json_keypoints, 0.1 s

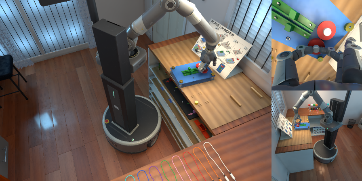R 370 -467 888, 3 1 -100, 99 -12 3, 15, tips 0 -22 157, 30 103 173, 0 16 160, -30 98 175. Base. Camera -793 -794 1955, 49 44 -76, 62 -78 -5
{"arm": {"points": [366.4, -468.4, 1008.2, 352.6, -465.3, 887.8, 386.9, -469.5, 888.7], "thumb": [0.0, -21.5, 157.1], "index": [30.3, 103.2, 173.2], "middle": [0.0, 16.3, 159.5], "ring": [-30.3, 98.1, 175.5]}, "base": [0.0, 0.0, 0.000]}

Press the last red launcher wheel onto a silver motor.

{"arm": {"points": [366.3, -468.5, 1001.1, 359.9, -466.3, 880.8, 379.8, -468.7, 881.4], "thumb": [0.0, -5.5, 149.1], "index": [30.3, 108.5, 169.2], "middle": [0.0, -10.7, 141.6], "ring": [-30.3, 98.0, 175.6]}, "base": [-0.3, 0.0, 0.000]}
